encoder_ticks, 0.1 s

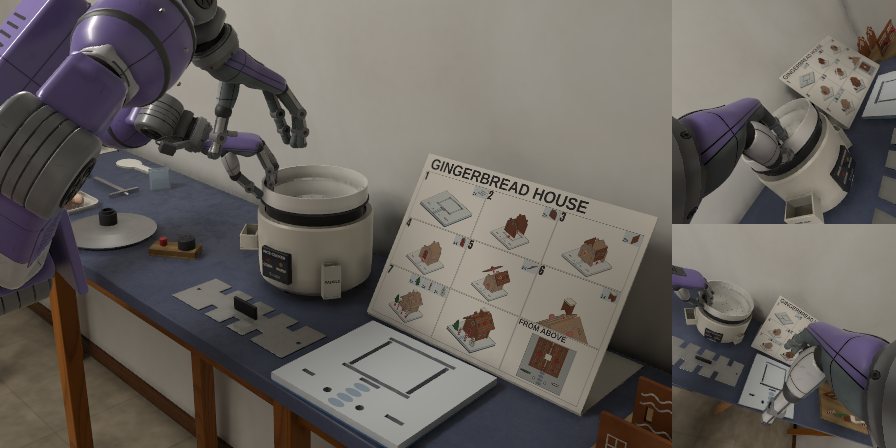R joints 40 130 34 107 -58 79 -145, 406 -264 372, 0 0 -100, 100 0 0, 96, tips 15 -12 123, 21 106 124, 4 106 125, -13 107 122. L joints 129 40 -80 115 52 -60 55, 581 10 191, 37 -18 -91, -79 46 -41, 3, tips 17 -39 123, 21 -59 125, 3 -55 125, -12 -57 120. Torso joints 334. Base. Camera -124 -1178 678, 55 75 -37, 81 -59 1
2507,3523,2430,3265,1389,2941,398,96,15,-12,123,21,106,124,4,106,125,-13,107,122,3514,2506,1134,3352,2642,1364,2669,3,17,-39,123,21,-59,125,3,-55,125,-12,-57,120,334,0,0,2048

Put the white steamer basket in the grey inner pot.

2507,3522,2430,3265,1389,2941,398,96,15,-12,123,21,106,124,4,106,125,-13,107,122,3526,2503,1142,3345,2661,1357,2660,20,16,-28,124,21,-67,126,3,-65,125,-12,-65,121,334,0,0,2048
